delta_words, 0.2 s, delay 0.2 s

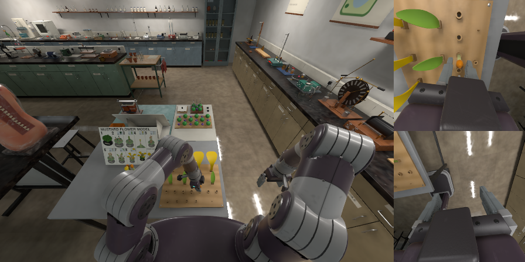R 373 671 292, 0 100 0, 100 0 0, 94. L 14 814 337, 20 98 -4, -17 0 -99, 32. Base. Camera 899, 0 70 71, 100 0 0

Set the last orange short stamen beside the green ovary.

R near 1 tipaway 0 L down 3 tipaway 0
